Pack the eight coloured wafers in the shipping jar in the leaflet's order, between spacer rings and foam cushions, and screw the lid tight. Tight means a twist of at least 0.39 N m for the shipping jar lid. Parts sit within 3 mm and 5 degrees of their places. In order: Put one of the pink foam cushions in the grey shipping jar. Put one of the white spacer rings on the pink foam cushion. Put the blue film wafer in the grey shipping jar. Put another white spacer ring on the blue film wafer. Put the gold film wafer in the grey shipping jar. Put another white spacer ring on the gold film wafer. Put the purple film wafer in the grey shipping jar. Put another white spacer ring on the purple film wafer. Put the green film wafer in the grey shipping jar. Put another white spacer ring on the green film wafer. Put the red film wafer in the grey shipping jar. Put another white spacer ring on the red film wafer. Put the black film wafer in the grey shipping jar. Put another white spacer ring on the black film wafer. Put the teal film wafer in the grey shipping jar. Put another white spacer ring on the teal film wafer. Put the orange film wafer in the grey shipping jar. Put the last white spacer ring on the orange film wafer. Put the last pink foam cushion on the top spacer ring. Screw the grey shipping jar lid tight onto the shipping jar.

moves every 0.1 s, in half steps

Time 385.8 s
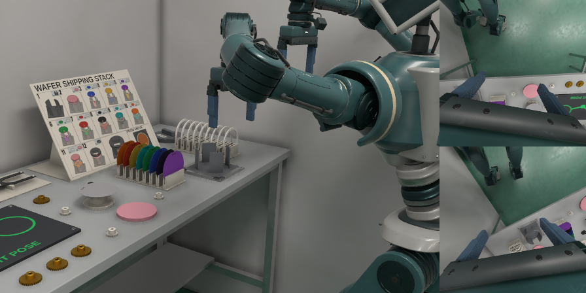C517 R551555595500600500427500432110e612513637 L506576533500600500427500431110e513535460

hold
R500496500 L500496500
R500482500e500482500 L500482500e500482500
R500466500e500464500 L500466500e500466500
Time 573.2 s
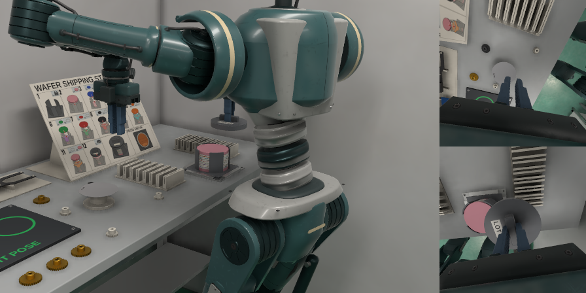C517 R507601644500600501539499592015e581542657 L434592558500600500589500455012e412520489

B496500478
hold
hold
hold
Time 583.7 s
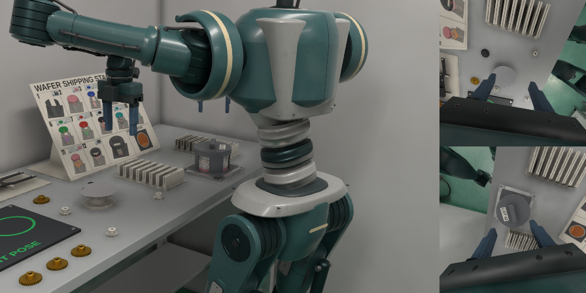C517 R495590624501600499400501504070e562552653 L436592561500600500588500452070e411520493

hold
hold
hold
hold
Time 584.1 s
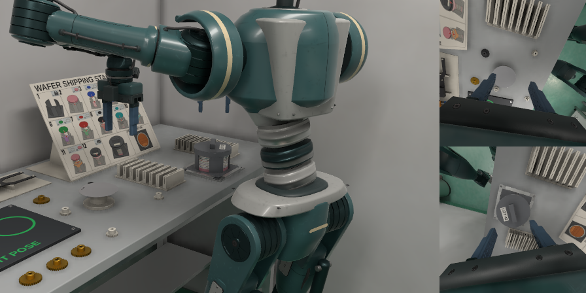C517 R495590624501600499400501504070e562552653 L436592561500600500588500452070e411520493

hold
hold
hold
hold
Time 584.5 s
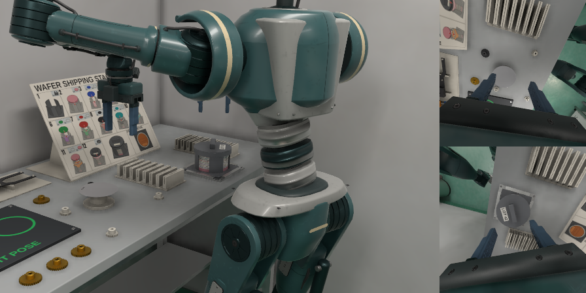C517 R495590624501600499400501504070e562552653 L436592561500600500588500452070e411520493

done
